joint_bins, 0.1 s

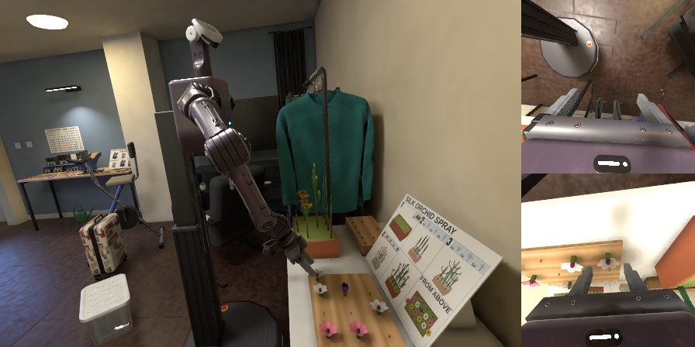R joints 45 56 -117 95 16 -39 98, 399 -278 66, 57 -3 -82, 5 100 0, 58. L joints 50 121 -134 137 -11 -28 74, 46 364 210, 0 0 -100, 0 100 0, 110. Torso joints 922. Base. Camera 310 -1070 614, -7 97 -24, 99 4 -10

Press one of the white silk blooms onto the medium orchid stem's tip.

127 125 130 123 126 130 130 133 128 128 128 128 128 128 128 255 128 128 128 128
